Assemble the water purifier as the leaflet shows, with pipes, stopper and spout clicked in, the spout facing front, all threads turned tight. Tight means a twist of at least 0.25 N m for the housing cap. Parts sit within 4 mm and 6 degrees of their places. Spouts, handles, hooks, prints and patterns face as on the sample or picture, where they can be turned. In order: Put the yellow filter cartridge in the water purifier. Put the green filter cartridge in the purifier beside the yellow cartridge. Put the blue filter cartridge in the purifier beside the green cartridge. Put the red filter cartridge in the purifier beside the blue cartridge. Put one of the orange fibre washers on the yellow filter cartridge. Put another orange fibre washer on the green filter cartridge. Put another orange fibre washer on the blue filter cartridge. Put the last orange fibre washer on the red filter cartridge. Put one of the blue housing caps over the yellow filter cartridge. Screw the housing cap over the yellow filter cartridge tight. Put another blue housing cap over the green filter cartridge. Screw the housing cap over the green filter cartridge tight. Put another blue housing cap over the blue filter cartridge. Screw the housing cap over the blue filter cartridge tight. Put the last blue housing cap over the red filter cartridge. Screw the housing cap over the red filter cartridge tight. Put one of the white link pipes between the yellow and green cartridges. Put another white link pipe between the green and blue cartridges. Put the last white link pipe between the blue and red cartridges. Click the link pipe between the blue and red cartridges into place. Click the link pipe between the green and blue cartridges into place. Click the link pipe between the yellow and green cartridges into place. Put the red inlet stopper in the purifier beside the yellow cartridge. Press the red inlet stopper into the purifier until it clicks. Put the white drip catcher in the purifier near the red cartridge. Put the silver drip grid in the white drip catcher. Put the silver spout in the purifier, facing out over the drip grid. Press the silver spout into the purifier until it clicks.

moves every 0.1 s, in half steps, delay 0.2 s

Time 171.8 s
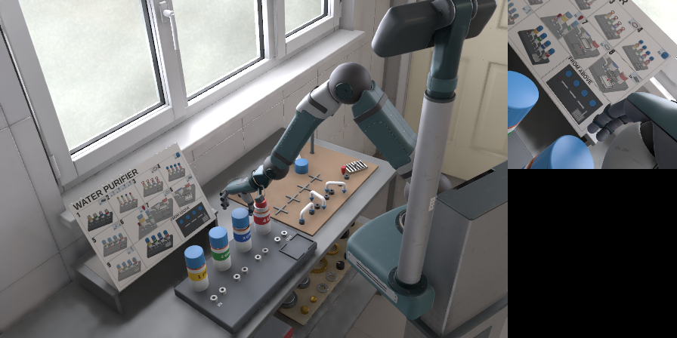C535 R476748548489599506411488544071t507502623i521588626m504588626e553626514

R436502506t505508501
R449502533500502500500t500509501
R469502551500506500500t496509500
R496500557501508502500t492507500
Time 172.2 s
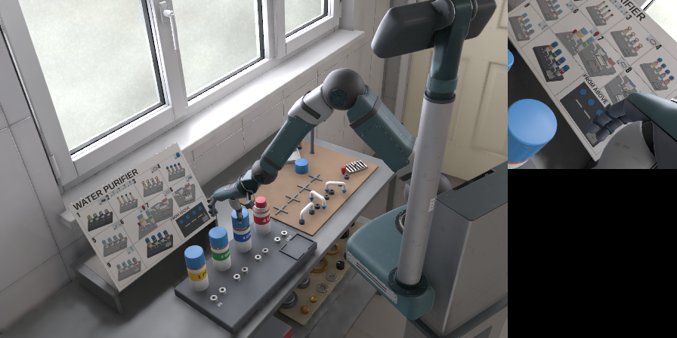C535 R465748543489599504409488539074t521499624i521588626m504588626e549629512

R522502554501510502500t490502500
R543502539500510500500t490498500
R555502518502506499500t492494500
R556502491t495491500
